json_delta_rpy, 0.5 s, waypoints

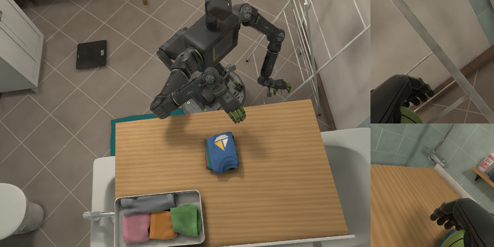R 434 -276 1002, 22 7 -97, 97 -15 21, 80, tips 15 -1 124, 21 94 126, 4 94 125, -12 95 122, -27 95 107. L 407 291 357, 16 17 -97, -65 -72 -24, 80, tips 15 1 125, 22 -94 125, 4 -94 125, -12 -95 122, -27 -93 108. Base. Camera 758 -744 2248, -34 19 -92, 70 70 -11

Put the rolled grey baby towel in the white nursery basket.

{"right": {"position": {"x": -0.2, "y": -0.1, "z": 0.0}, "rotation": {"roll": 0.0, "pitch": -0.1, "yaw": 0.0}, "thumb": {"thumb_x": 0.1, "thumb_y": 0.1, "thumb_z": 0.0}, "index": {"index_x": 0.0, "index_y": 0.2, "index_z": 0.0}, "middle": {"middle_x": 0.0, "middle_y": 0.2, "middle_z": 0.0}, "ring": {"ring_x": 0.0, "ring_y": 0.2, "ring_z": 0.0}, "little": {"little_x": -0.1, "little_y": 1.2, "little_z": -0.2}}, "left": {"position": {"x": -53.4, "y": -51.3, "z": 127.3}, "rotation": {"roll": 0.0, "pitch": 0.1, "yaw": 0.0}, "grip": 0.83, "thumb": {"thumb_x": 0.1, "thumb_y": 0.0, "thumb_z": 0.0}, "index": {"index_x": 0.0, "index_y": -0.2, "index_z": 0.0}, "middle": {"middle_x": -0.1, "middle_y": -0.3, "middle_z": -0.2}, "ring": {"ring_x": -0.4, "ring_y": 0.3, "ring_z": -0.6}, "little": {"little_x": -1.1, "little_y": -2.5, "little_z": -0.9}}, "base": {"forward": -0.1, "left": -0.1, "turn_left": 0.0}}
